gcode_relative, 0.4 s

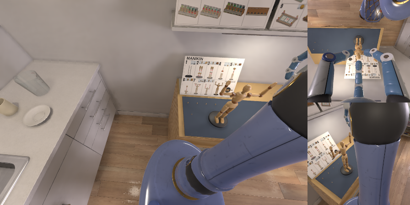R 325 -265 514, 0 0 -100, 48 88 0, 30, tips 0 -23 146, 20 11 146, -20 11 146. Base. Camera 12 157 790, 57 5 -82, 9 -100 0

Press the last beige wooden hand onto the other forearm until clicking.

M2
